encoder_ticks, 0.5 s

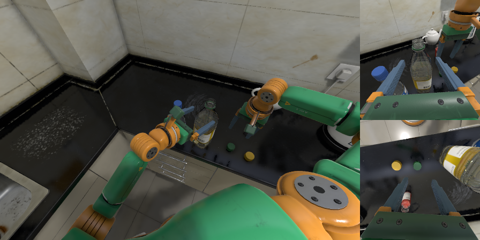R joints 60 91 -71 112 -99 75 -99, 308 -366 944, 11 -5 -99, 85 52 7, 61. L joints 30 -5 -52 97 -146 48 -10, 372 -216 1035, 35 -88 -32, -93 -36 0, 80. Torso joints 853. Camera 121 -32 1414, 56 -24 -80, -39 -92 0
2732,3088,1242,3318,925,2900,919,61,2394,1992,1459,3153,385,2591,1936,80,853

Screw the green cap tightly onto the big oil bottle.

2660,2968,1135,3125,935,2763,584,61,2394,1992,1460,3155,384,2593,1937,80,852
